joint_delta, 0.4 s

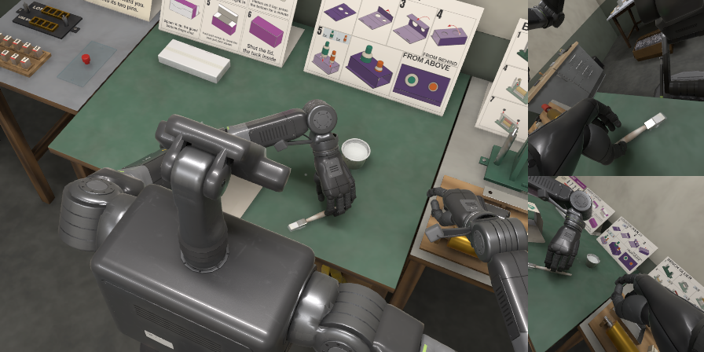R joints -13 77 14 127 76 -49 10, 399 -316 981, 15 14 -98, 89 42 19, 0, tips 32 78 95, 29 110 122, 5 40 64, -10 38 59, -22 37 54. L joints 58 3 -59 66 84 -91 -79, 423 -66 852, 0 0 -100, 67 74 0, 26, tips 15 -26 124, 21 -67 126, 4 -68 125, -12 -68 122, -27 -70 109. Torso joints 310. Base. Camera -317 -232 1976, 54 24 -81, 42 -91 1

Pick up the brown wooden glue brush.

Rt500500501i500500500m500500500r500500500l500500500 L491498496488494509487499t500500500i500500500m500500500r500500500l500500500
